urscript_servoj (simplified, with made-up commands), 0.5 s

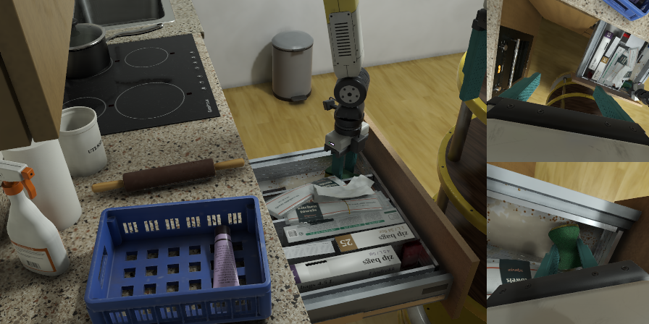R joints 24 66 -6 120 13 -11 31, 408 -301 21, 0 0 -100, -94 -34 0, 36. L joints -7 8 -5 112 -10 61 7, 499 176 516, 0 0 -100, 0 -100 0, 110. Camera 966 552 865, -25 -74 -62, -93 36 -5
right: servoj([0.4147, 1.1603, -0.1067, 2.1004, 0.2208, -0.1970, 0.5471])
right: rq_move(171)
left: servoj([-0.1273, 0.1471, -0.0943, 1.9480, -0.1687, 1.0576, 0.1177])
left: rq_move(0)

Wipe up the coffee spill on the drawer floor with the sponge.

right: servoj([0.3792, 1.1685, -0.1428, 2.1254, 0.0432, -0.2196, 0.3719])
right: rq_move(175)
